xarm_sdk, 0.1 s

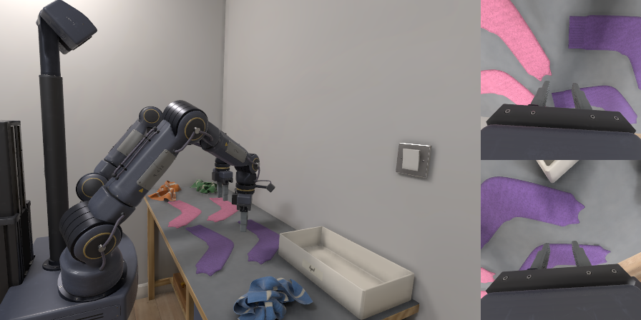R 528 -86 865, 0 0 -100, -52 -86 0, 44. L 562 193 891, 3 0 -100, 6 -100 0, 44. Base. Camera 94 -906 1231, 44 89 -14, 90 -44 4
right.set_servo_cartesian([527.9, -85.7, 864.6, 179.9, 0.1, -31.2])
right.set_gripper_position(340)
left.set_servo_cartesian([561.6, 193.3, 890.9, -179.9, -1.9, 3.6])
left.set_gripper_position(343)
base.move(0.0, 0.0, 0.0)

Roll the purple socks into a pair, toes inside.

right.set_servo_cartesian([540.0, -96.8, 848.8, 179.9, 0.2, -36.2])
left.set_servo_cartesian([594.4, 178.6, 866.9, -179.8, -2.8, 4.6])
